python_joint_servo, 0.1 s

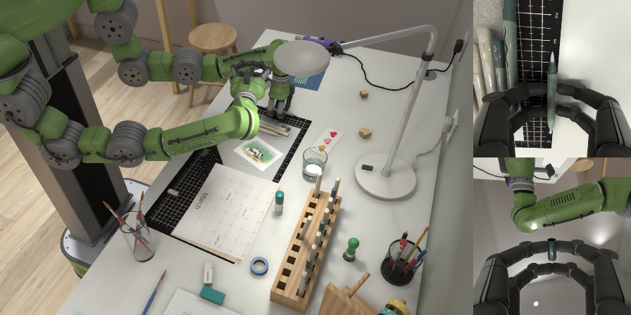R joints -21 20 60 32 119 -104 -125, 507 230 292, -27 96 -4, -96 -27 0, 6, tips 18 -11 130, 18 11 130, -18 6 130, -18 -6 130. L joints 23 7 70 28 48 -132 -65, 543 390 -1, 1 0 -100, 1 100 0, 11, tips 18 13 131, 18 -14 130, -18 -13 130, -18 13 131. Torso joints 530. Base. Camera 887 -674 973, -30 61 -73, 91 41 -4
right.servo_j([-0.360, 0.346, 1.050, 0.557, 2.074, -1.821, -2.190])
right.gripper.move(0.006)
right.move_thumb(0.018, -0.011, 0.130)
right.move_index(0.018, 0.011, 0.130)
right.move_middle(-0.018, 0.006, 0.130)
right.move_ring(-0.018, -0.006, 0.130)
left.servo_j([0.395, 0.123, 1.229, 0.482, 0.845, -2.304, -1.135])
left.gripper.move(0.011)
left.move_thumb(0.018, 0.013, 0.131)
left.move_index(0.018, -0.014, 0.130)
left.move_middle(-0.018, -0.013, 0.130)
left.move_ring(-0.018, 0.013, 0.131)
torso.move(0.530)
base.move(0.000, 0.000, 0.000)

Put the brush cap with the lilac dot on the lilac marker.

right.servo_j([-0.376, 0.385, 1.021, 0.544, 2.069, -1.780, -2.214])
right.gripper.move(0.000)
right.move_thumb(0.018, 0.004, 0.120)
right.move_index(0.018, -0.012, 0.115)
right.move_middle(-0.018, -0.016, 0.113)
right.move_ring(-0.018, 0.015, 0.113)
left.servo_j([0.395, 0.124, 1.226, 0.482, 0.844, -2.303, -1.136])
left.gripper.move(0.000)
left.move_thumb(0.018, 0.012, 0.129)
left.move_index(0.018, -0.010, 0.128)
left.move_middle(-0.018, -0.009, 0.128)
left.move_ring(-0.018, 0.008, 0.128)
